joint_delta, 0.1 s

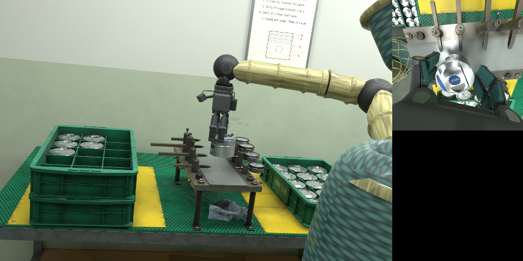R joints 132 60 58 98 110 93 5, 717 -431 1024, 0 0 -100, 46 -89 0, 83. Torso joints 498. Camera -37 742 1368, 57 -79 -23, -79 -60 11

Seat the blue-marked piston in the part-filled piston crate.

R516477520474523538531490 T499
